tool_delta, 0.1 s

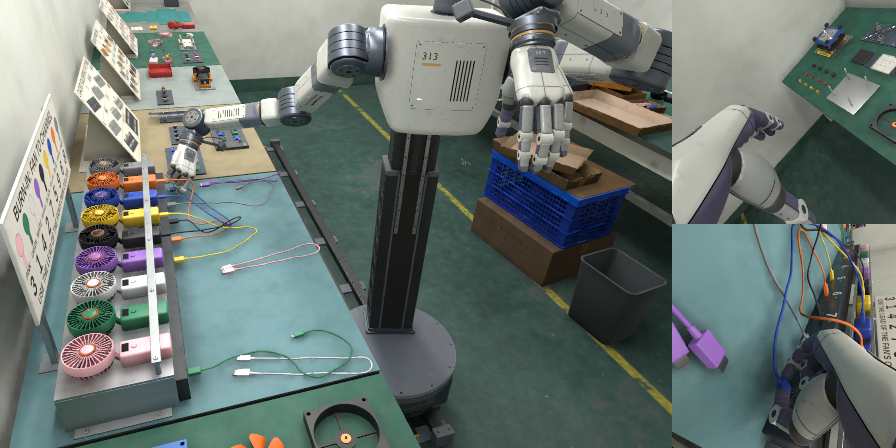R -460 774 1365, -56 81 -17, 37 5 -93, 4, tips 17 33 106, 19 60 108, 6 45 62, -10 43 56, -22 42 51. L 276 293 691, 0 100 0, -4 0 100, 96, tips 15 12 123, 21 -106 124, 4 -106 125, -13 -107 122, -28 -104 102. Base. Camera 791, 3 54 84, 100 -5 0

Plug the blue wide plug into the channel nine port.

R499500501499500502496t501509496i501490495m500499501r500500500l501499501 L500500500 B500500500
